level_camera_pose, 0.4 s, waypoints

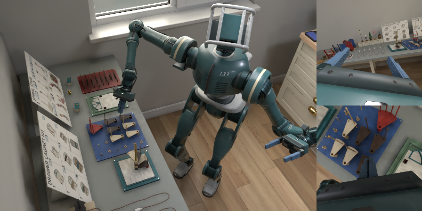R -164 1344 1227, -23 85 -48, -91 0 42, 2. L 547 1124 807, -91 7 -40, -34 41 84, 110. Base. Camera 1411, 3 73 69, 100 -4 0
R459836557477585452409500542002 L637781452409507460466541584110 B500500500

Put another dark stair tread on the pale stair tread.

R459833557477585452409500542000
